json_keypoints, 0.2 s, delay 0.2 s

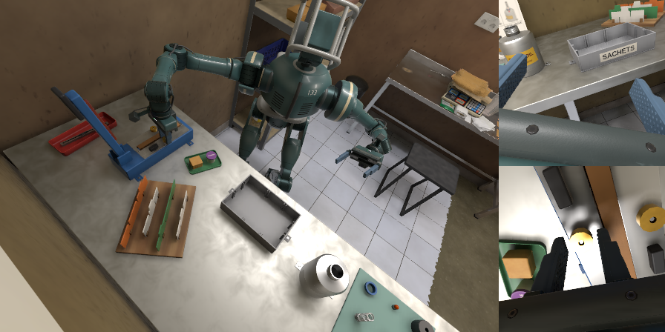R 459 -437 889, 0 1 -100, -56 -83 -1, 32. L 382 272 946, 75 -66 -6, -62 -66 -42, 110. Base. Camera 982 -134 1585, -59 3 -81, -21 96 19
{"right": {"points": [459.7, -438.1, 1008.9, 474.0, -415.3, 889.1, 444.7, -458.7, 888.8]}, "left": {"points": [291.8, 351.0, 953.0, 341.7, 228.8, 918.3, 422.0, 315.2, 973.1]}, "base": [0.0, 0.0, 0.000]}

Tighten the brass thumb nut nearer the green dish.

{"right": {"points": [459.7, -438.0, 1008.8, 465.1, -428.5, 888.9, 453.7, -445.4, 888.8]}, "left": {"points": [291.8, 350.8, 953.2, 341.7, 228.7, 918.4, 421.9, 315.0, 973.3]}}
